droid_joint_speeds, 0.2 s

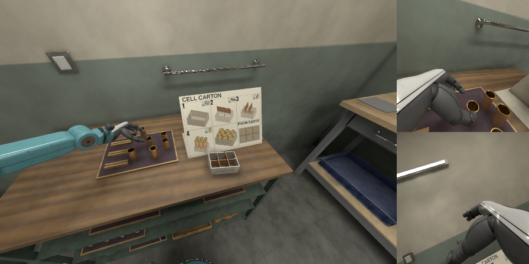R joints 106 31 -47 128 -134 78 -56, 426 3 592, 34 90 -26, 91 -25 34, 96, tips 15 -12 123, 21 106 124, 4 106 125. L joints 63 74 -77 96 74 -15 66, 570 345 108, 28 -68 -68, -92 -39 0, 31, tips 15 -15 124, 15 -79 125, 6 -44 74. Torso joints 303. Base. Camera 152 12 545, 73 10 -67, 14 -99 0

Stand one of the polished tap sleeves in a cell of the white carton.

[0.00, 0.00, 0.00, 0.00, 0.00, 0.00, 0.00, 0.00, 0.000, 0.000, 0.000, 0.000, 0.000, 0.000, 0.000, 0.000, 0.000, -0.18, -0.18, 0.09, -0.08, -0.51, 0.04, 0.42, 0.67, 0.000, 0.000, 0.000, 0.000, 0.000, 0.000, 0.000, 0.000, 0.000, 0.000, 0.000, 0.000, 0.00]
